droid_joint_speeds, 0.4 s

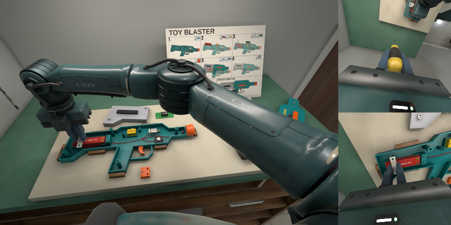R joints 86 -15 -90 50 -93 88 -104, 491 131 67, 0 0 -100, -20 -98 0, 11. L joints 110 28 -88 47 96 -110 -81, 586 277 300, 1 0 -100, -98 21 -1, 29. Torso joints 347. Base. Head -19 43. Camera 108 -27 460, 69 -24 -68, -33 -95 0

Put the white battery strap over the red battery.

[-0.01, -0.01, -0.01, -0.02, -0.01, -0.01, -0.01, 1.00, 0.00, 0.00, 0.00, -0.01, 0.00, 0.00, -0.01, 1.00, 0.000, 0.000, 0.000, 0.000, 0.00, 0.00]
